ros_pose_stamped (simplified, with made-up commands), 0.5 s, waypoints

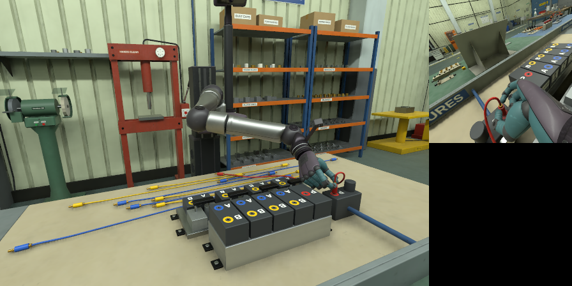R 761 113 914, 66 44 -61, 56 -83 0, 8, tips 19 32 107, 19 63 107, 6 45 62, -10 43 56, -23 42 51. Base. Camera 1192 -436 1212, -90 35 -25, 37 93 -3
pose: {position: {x: 0.7613, y: 0.1133, z: 0.9141}, orientation: {x: -0.859, y: -0.261, z: -0.421, w: 0.127}}
gripper: {position: 0.0075}
thumb: {thumb_x: 0.0186, thumb_y: 0.0316, thumb_z: 0.1071}
index: {index_x: 0.0189, index_y: 0.0627, index_z: 0.1070}
middle: {middle_x: 0.0064, middle_y: 0.0455, middle_z: 0.0623}
ring: {ring_x: -0.0105, ring_y: 0.0428, ring_z: 0.0560}
little: {little_x: -0.0226, little_y: 0.0417, little_z: 0.0507}
base: {forward: 0.0000, left: 0.0000, turn_left: 0.000}

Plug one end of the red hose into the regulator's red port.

pose: {position: {x: 0.7626, y: 0.1128, z: 0.9243}, orientation: {x: -0.853, y: -0.280, z: -0.432, w: 0.089}}
gripper: {position: 0.0086}
thumb: {thumb_x: 0.0176, thumb_y: 0.0306, thumb_z: 0.1065}
index: {index_x: 0.0177, index_y: 0.0637, index_z: 0.1080}
middle: {middle_x: 0.0064, middle_y: 0.0435, middle_z: 0.0730}
ring: {ring_x: -0.0104, ring_y: 0.0412, ring_z: 0.0639}
little: {little_x: -0.0216, little_y: 0.0396, little_z: 0.0567}
base: {forward: -0.0002, left: 0.0001, turn_left: 0.000}
